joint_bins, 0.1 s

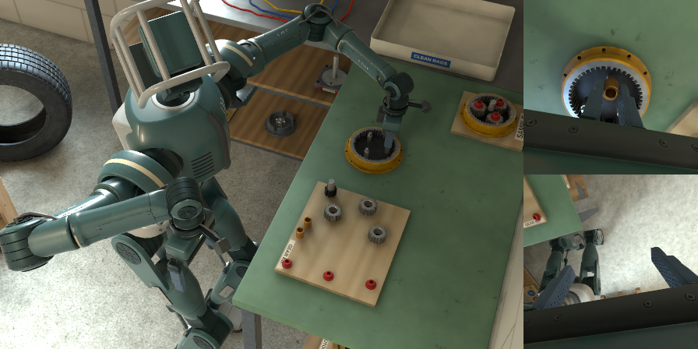R joints 18 118 16 126 -47 99 -141, 260 -325 335, 0 0 -100, 0 -100 0, 110. L joints 88 70 -99 92 -91 80 -146, 454 422 64, 0 0 -100, 20 -98 0, 21. Torso joints 409. Base. Camera 730 -944 1500, -29 58 -76, 90 43 -2

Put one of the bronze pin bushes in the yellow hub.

128 128 128 128 128 128 128 255 133 127 118 127 130 123 128 24 129 128 128 128
